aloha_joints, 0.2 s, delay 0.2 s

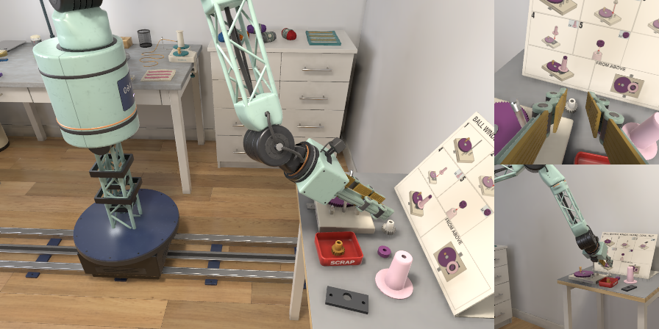R joints 43 68 87 -71 -43 28, 931 -541 882, 81 13 -57, 16 -99 1, 38. Torso joints 255. Camera 646 -1202 1457, -4 82 -58, 100 5 0
[0.750, 1.188, 1.524, -1.235, -0.752, 0.490, 0.21, 0.255]

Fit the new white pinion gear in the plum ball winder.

[0.751, 1.216, 1.461, -1.341, -0.782, 0.557, 0.21, 0.255]
